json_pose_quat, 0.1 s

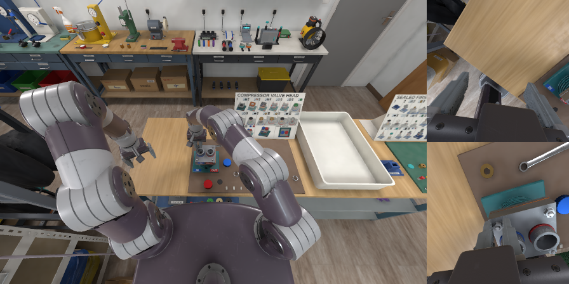R 501 86 131, -1 0 -100, -11 -99 0, 18. L 364 332 216, 1 0 -100, 49 -87 0, 94. Base. Head 0 55. Camera 15 2 861, 57 0 -82, 0 -100 0
{"right": {"position": [0.501, 0.086, 0.131], "rotation": [0.001, -0.998, 0.056, 0.006], "gripper": 0.018}, "left": {"position": [0.364, 0.332, 0.216], "rotation": [0.000, -0.967, -0.254, -0.006], "gripper": 0.094}, "base": [0.000, 0.000, 0.000], "head": [0.002, 0.960]}

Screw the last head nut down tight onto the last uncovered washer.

{"right": {"position": [0.501, 0.087, 0.131], "rotation": [-0.001, -0.985, -0.170, 0.007]}, "head": [0.000, 0.960]}
